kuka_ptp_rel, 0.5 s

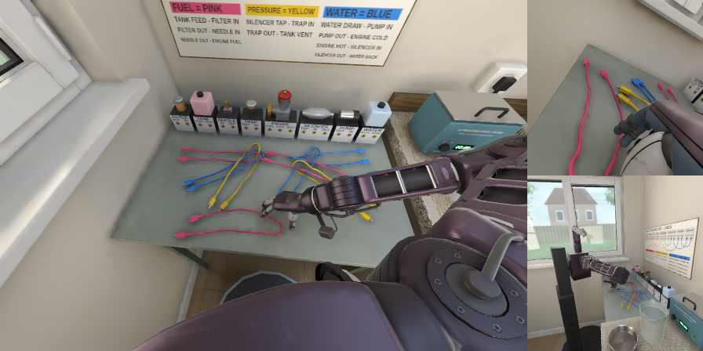R joints 77 78 -120 142 -147 22 -137, 284 -117 28, -9 26 -96, 66 74 14, 70, tips 12 -3 105, 16 84 106, 3 75 106, -11 68 104, -20 52 91. Torso joints 642. Base. Head -18 56. Camera 117 -24 531, 53 -17 -83, -31 -95 0

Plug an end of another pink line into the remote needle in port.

PTP_REL {A1 9.21, A2 -1.10, A3 -3.21, A4 0.88, A5 16.22, A6 4.15, A7 -7.06}
GRIP(80.6)
SET_index({index_x -0.1, index_y 1.0, index_z -0.2})
SET_middle({middle_x -0.3, middle_y 5.5, middle_z -1.0})
SET_ring({ring_x -0.2, ring_y 5.4, ring_z -1.7})
SET_little({little_x -0.2, little_y 6.8, little_z -4.0})
